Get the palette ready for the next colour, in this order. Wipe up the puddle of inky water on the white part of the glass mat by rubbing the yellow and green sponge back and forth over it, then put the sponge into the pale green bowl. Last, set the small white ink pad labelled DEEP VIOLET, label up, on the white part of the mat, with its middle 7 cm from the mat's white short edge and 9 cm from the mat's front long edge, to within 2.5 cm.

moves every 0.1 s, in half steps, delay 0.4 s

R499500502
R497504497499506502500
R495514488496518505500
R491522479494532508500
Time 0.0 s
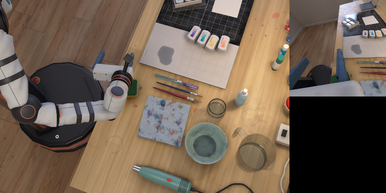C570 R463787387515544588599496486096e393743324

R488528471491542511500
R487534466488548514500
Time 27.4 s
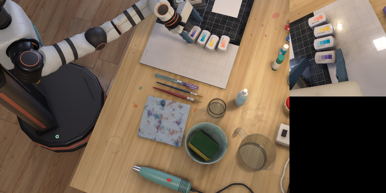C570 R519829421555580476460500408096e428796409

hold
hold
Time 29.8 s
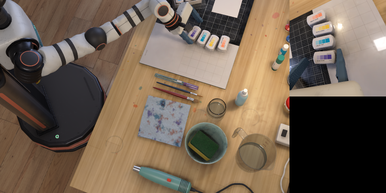C570 R519831421555580476461500408096e428797409

hold
hold
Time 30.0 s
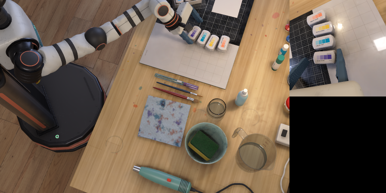C570 R519831421555580476461500408096e428797409

hold
hold
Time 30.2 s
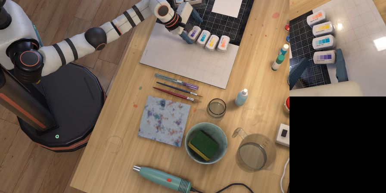C570 R519831421555580476461500408096e428797409

hold
hold
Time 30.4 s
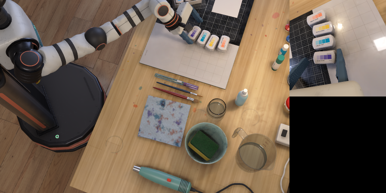C570 R519831421555580476461500408096e428797409

hold
hold
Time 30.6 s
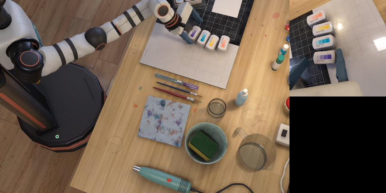C570 R519831421555580476461500408096e428797409

hold
hold
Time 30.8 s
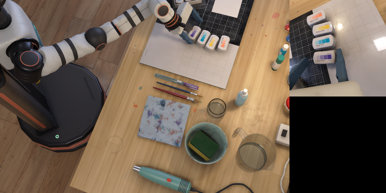C570 R519831421555580476461500408096e428797409

hold
hold
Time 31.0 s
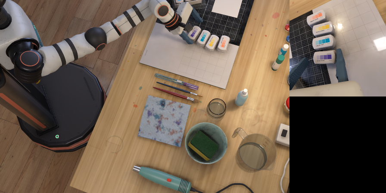C570 R519831421555580476461500408096e428797409

hold
hold
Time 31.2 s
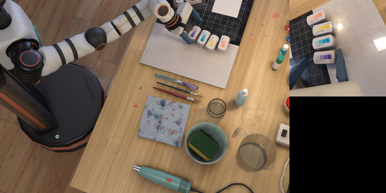C570 R519831421555580476461500408096e428797409

hold
hold
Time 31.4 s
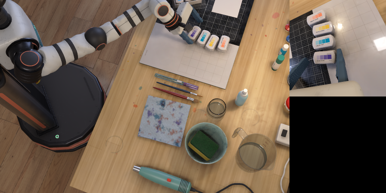C570 R519831421555580476461500408096e428797409

hold
hold
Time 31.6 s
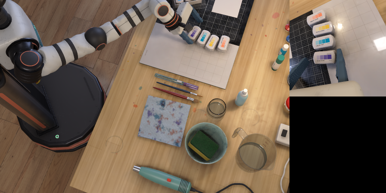C570 R519831421555580476461500408096e428797409

hold
hold
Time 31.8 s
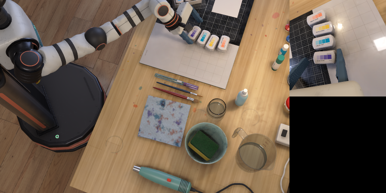C570 R519831421555580476461500408096e428797409

hold
hold
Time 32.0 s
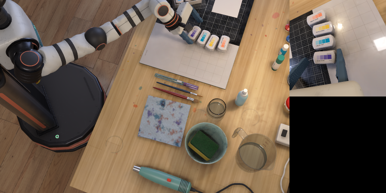C570 R519831421555580476461500408096e428797409

hold
hold
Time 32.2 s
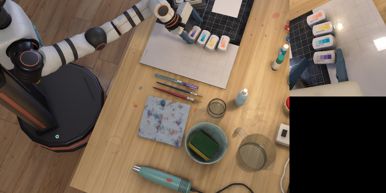C570 R519831421555580476461500408096e428797409

R497498500500500500468
hold
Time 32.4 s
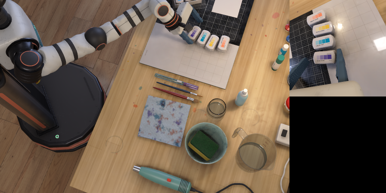C570 R519831421555580476461500408096e428797409

hold
hold
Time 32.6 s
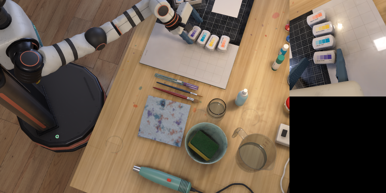C570 R519831421555580476461500408096e428797409

R499496502
R499478502
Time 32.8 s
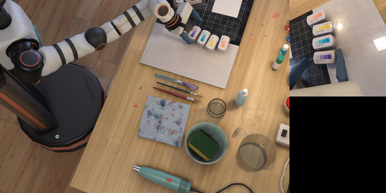C570 R519831421555580476461500408095e428797409

R497458500
R485454490500496500500
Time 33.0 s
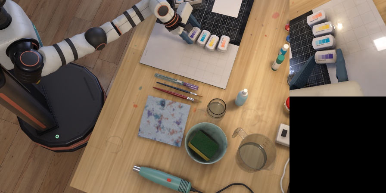C570 R519831421555580476461500408069e428797409

R470462477499492502500
R456480465497488503500
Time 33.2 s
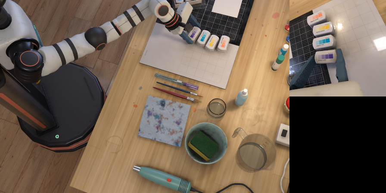C570 R519831421555580476461500408069e428797409

R447492458499486502500
R439502451499486502500
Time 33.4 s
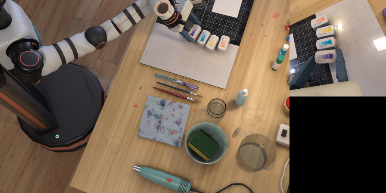C570 R519825421556580477461500408069e428795409

R433508446499484502500
R429516445499482502500
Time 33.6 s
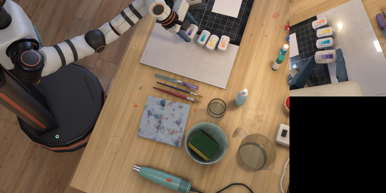C570 R515821418556580480466500406069e427800409

R429524445499482502500
R450532463499488502500
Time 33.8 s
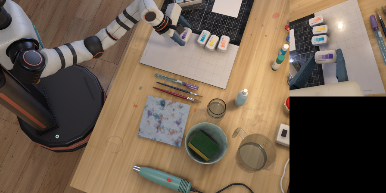C570 R509821413558580484472501404069e423809407

R479538485
R494532498
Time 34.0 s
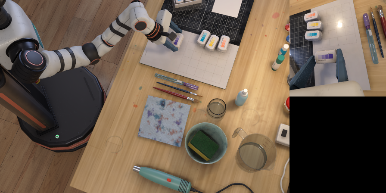C570 R501822408559580488479501402069e419817404

R497516500
R497506500
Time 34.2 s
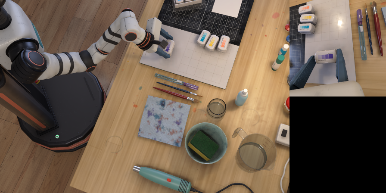C570 R494825402560580493486501401069e414825400

hold
hold
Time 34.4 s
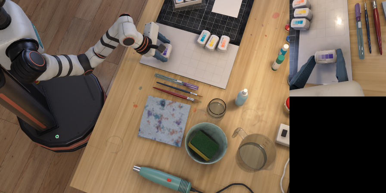C570 R493829401559580492486500401069e411828397

hold
hold
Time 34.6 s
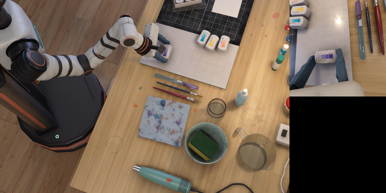C570 R493830401559580492486500401069e410829397

hold
R500498500
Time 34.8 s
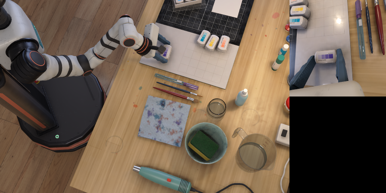C570 R493831401559580492486500401069e410829397

hold
hold
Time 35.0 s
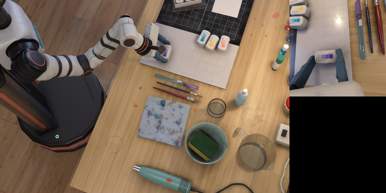C570 R493831401559580492486500401069e410829397

hold
R497500500500500500520
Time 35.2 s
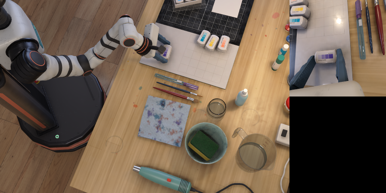C570 R493831401559580492486500401069e410829397

hold
hold
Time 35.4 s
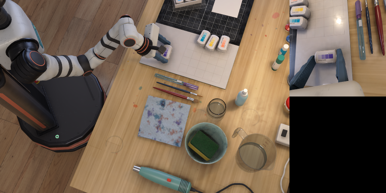C570 R493831401559580492486500401069e410829397

hold
R497490500
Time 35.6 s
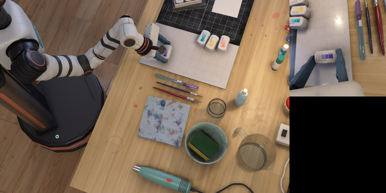C570 R493831401559580492486500401069e410829397

R497470497
R497448495
